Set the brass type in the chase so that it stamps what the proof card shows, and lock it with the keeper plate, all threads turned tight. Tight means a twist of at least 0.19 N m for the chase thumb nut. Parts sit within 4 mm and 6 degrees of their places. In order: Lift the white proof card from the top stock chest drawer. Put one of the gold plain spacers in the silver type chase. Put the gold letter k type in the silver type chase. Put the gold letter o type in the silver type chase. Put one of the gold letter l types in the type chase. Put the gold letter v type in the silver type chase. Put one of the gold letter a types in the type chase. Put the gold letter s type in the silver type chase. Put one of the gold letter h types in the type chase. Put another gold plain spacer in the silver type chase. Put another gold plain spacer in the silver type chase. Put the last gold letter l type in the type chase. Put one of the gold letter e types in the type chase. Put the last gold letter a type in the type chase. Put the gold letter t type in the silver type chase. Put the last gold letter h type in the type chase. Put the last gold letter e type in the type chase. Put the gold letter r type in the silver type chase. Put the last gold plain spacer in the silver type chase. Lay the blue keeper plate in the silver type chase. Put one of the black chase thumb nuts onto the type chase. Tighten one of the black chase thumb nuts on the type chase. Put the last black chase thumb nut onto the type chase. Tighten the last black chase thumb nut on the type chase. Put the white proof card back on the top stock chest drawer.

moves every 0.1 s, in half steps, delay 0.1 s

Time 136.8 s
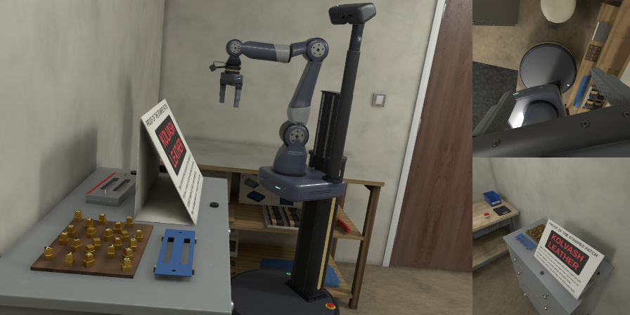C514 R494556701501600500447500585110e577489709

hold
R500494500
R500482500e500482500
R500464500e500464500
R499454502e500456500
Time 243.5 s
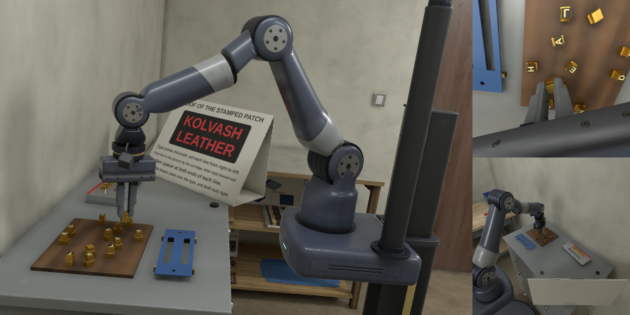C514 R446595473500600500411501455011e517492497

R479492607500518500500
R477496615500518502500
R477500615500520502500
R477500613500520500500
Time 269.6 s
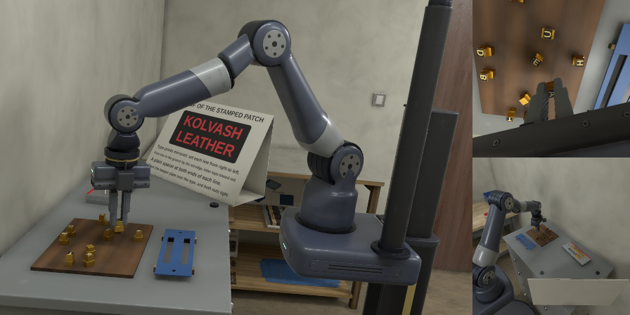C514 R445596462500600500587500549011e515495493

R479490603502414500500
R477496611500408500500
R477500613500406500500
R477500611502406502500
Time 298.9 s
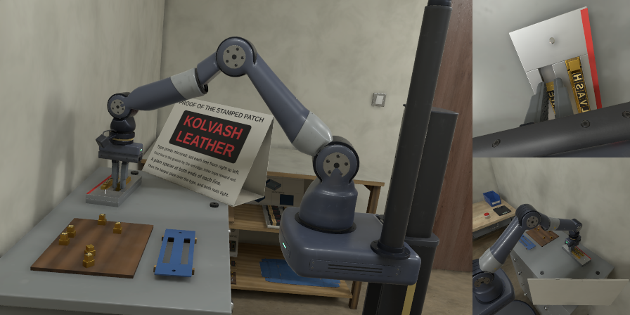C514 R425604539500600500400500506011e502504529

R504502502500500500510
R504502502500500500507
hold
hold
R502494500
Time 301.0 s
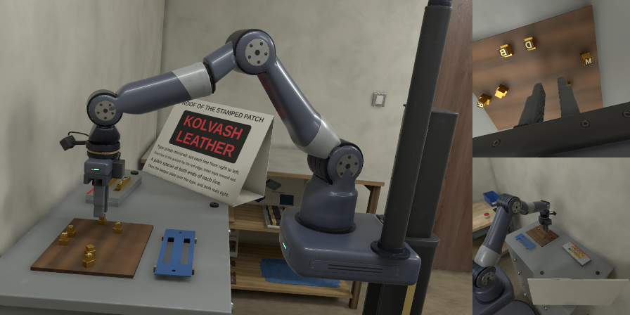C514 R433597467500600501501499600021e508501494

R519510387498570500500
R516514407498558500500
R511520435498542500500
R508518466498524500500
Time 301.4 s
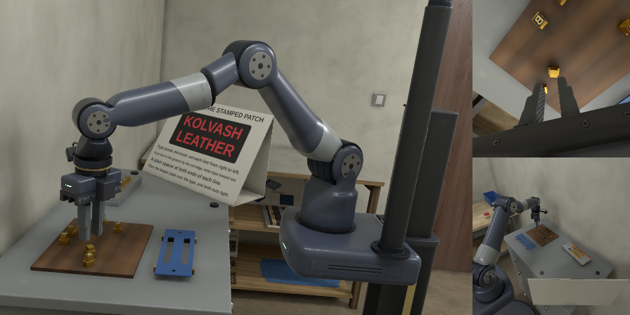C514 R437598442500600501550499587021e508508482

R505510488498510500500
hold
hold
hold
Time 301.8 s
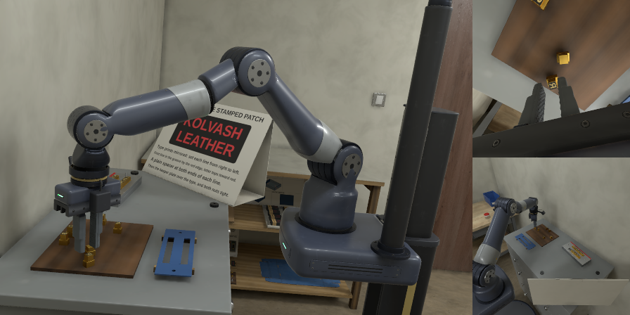C514 R437601437500600500559500581021e507510479

hold
R504500506
hold
hold
R502498504
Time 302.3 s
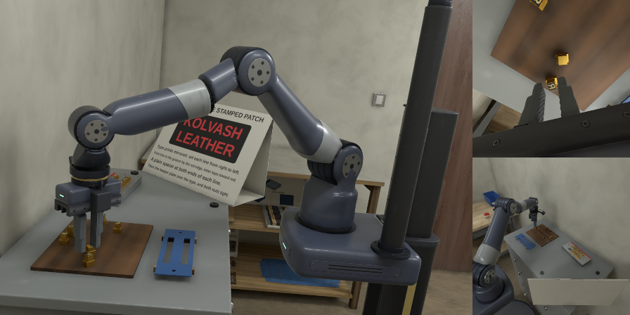C514 R437601438500600500559500581021e507510479

hold
hold
R504512502500504500497
R504522502500508500500
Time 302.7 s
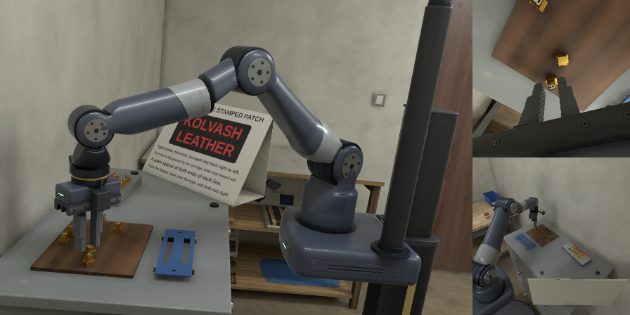C514 R437601438500600500559500581021e507510480

R504524502
R504520502
R504514502
R504508504500500500491
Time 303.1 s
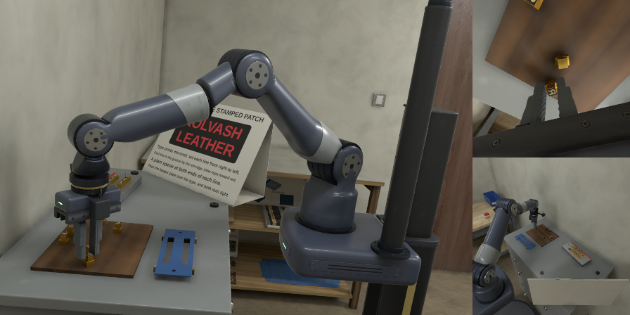C514 R437605438500600500562500579018e506512479

hold
R502500504500500502496
hold
R504500502500500500496
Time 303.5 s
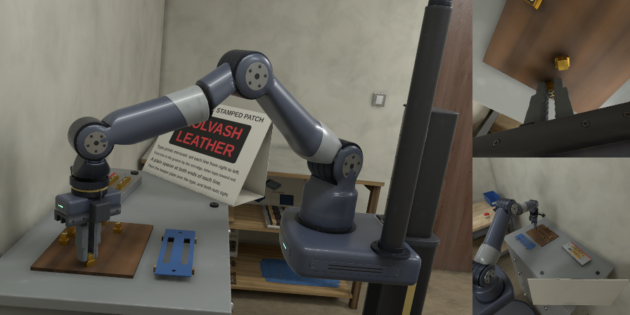C514 R437606438500600500562500579011e506512479

R504492502500500500504
R504480502
R504466502
R502462506500498500500
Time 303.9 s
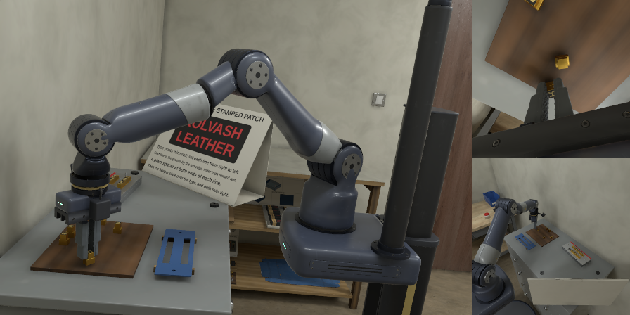C514 R437604438500600500562500579011e507511479

R501464520500490500500
R498470540500476500500
R493478572500458500500
R491484601500440500500
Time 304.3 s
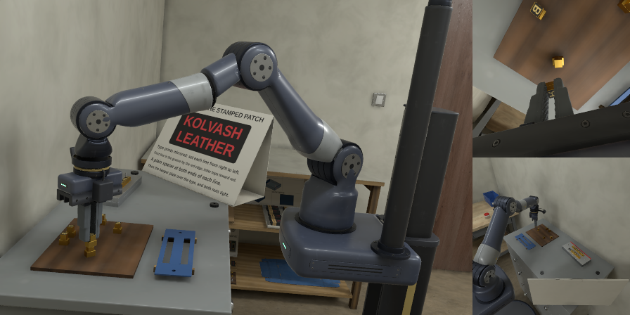C514 R437596441500600500554500584011e509507482

R487490615500430500500
R487496619502424500500
R488500623502422500500
R488500623500422500500
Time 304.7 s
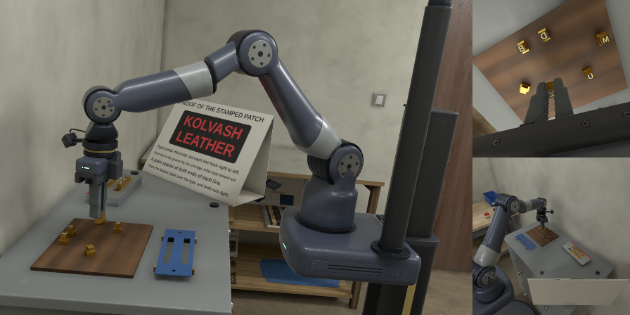C514 R434594465500600500507500600011e509500494

R485500621500424502500
R486500623502422502500
R488500623502422500500
R487500619502424500500
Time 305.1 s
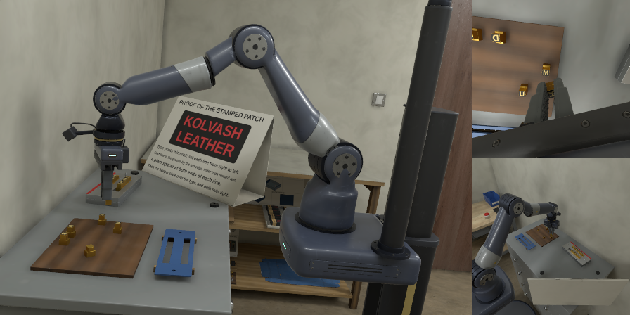C514 R430594491500600500451500587011e508497506

R487502621502424502500
R487502619502424502500
R487506617500426500500
R489512605500434500500
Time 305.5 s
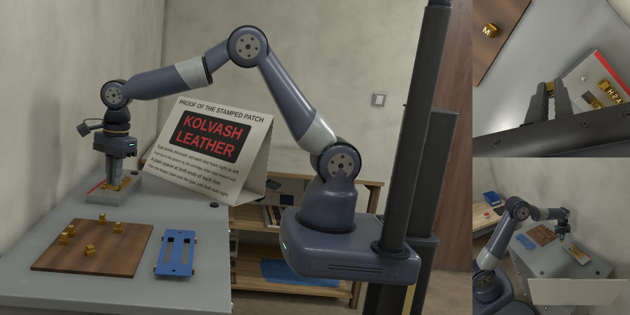C514 R427594517500600500411500546011e507498518

R494518580502448500500
R496520552502466502500
R499512522502484502500
R502504506
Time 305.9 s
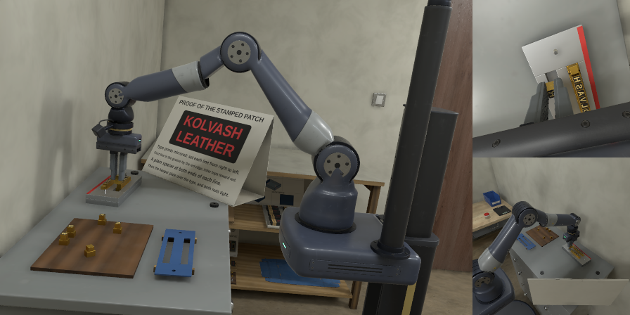C514 R424597535500600500400500509011e504501526

hold
hold
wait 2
R504500498
hold
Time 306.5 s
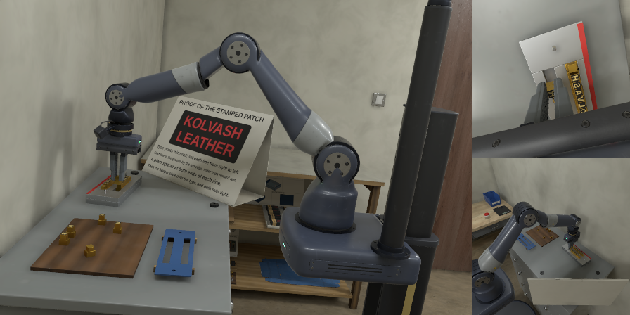C514 R424598536500600501400500507011e504501527

hold
R502500500
hold
R504502500
R504508500
R502514500498500500500
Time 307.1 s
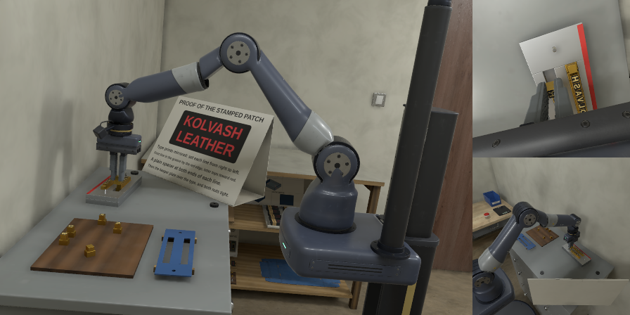C514 R424598535500600501400500507011e504501526

R502520500
R504520502
R504518502
R504516502
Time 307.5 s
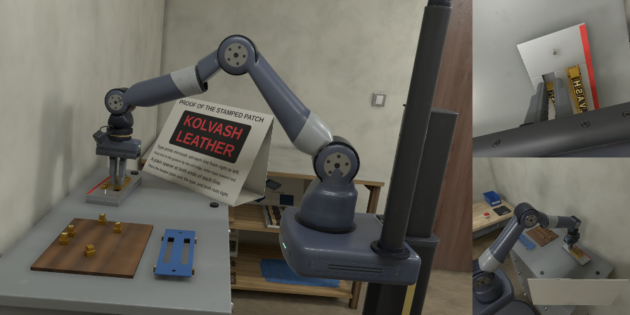C514 R424601535500600500400500507011e502503527

R504514502
R504510504
R504506504
hold
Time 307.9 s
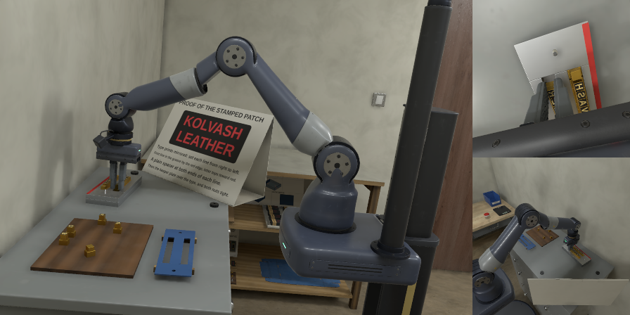C514 R424604536500600500400500507011e501504527

hold
R502502502500500500510
R502502502500500500507
hold
hold
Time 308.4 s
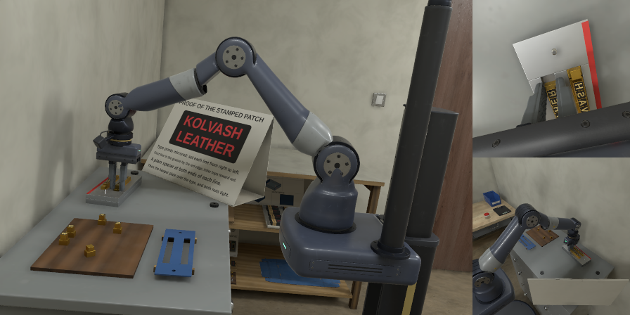C514 R424605536500600500400500507019e501504527

R504494500
R504480500
R506472490500506500503
R507470472500520500500
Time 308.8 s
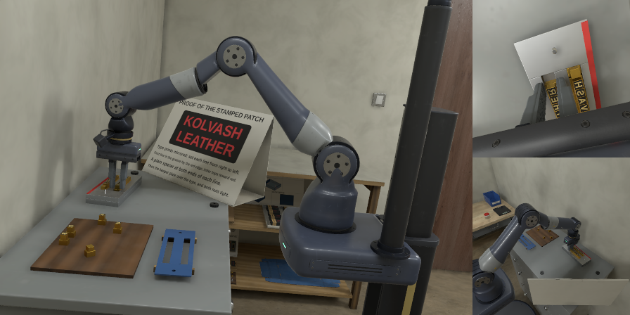C514 R424603536500600500400500507018e502503527

R509476444500542500500
R514484413500564500500
R515490391500582500500
R517494381500590500500
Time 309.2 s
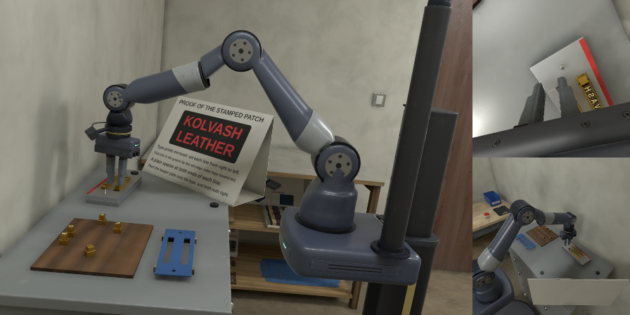C514 R426597524500600500407500537021e505500521

R518498377498592500500
R518500375498594500500
R518500377498594500500
R518502375498596500500
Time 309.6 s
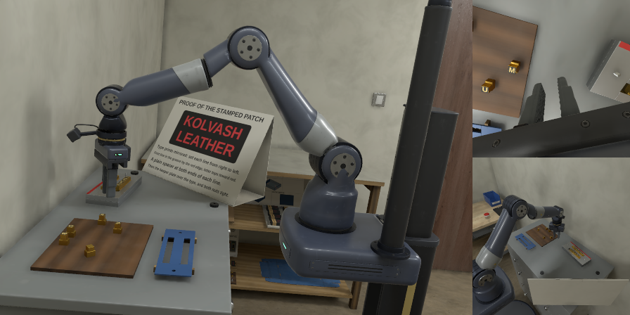C514 R429596497500600501451499587021e507498509

R518500375498596500500
R518502377498596500500
R517506381498592500500
R517510387498588500500
